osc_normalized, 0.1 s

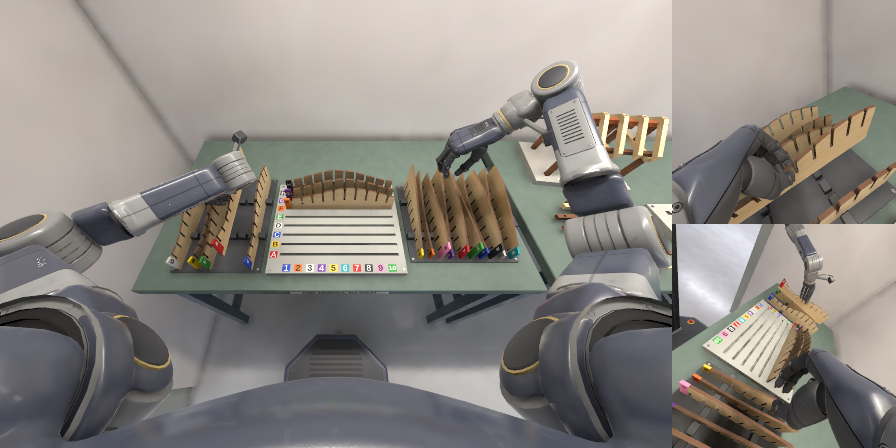R 544 -311 236, 0 0 -100, 0 100 0, 16, tips 15 32 124, 24 62 125, 6 63 125, -9 40 66, -22 39 59. L 556 323 144, 37 -1 -93, -12 -99 -4, 1, tips 16 -38 124, 21 -55 126, 3 -53 125, -12 -50 122, -28 -51 109. Base. Head 0 57. Camera 104 0 665, 54 0 -84, 0 -100 0

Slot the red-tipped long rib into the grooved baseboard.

[0.000, 0.000, 0.000, 0.000, 0.000, 0.000, 0.66, 0.000, 0.000, 0.000, 0.000, 0.000, 0.000, 0.000, 0.000, 0.000, 0.000, 0.000, 0.000, 0.000, 0.000, 0.000, -0.007, -0.014, 0.138, -0.002, 0.002, -0.020, 1.00, 0.000, 0.000, 0.000, 0.000, 0.000, 0.000, 0.000, 0.000, 0.000, 0.000, 0.000, 0.000, 0.000, 0.000, 0.000, 0.000, 0.000, 0.000, 0.000, 0.000]
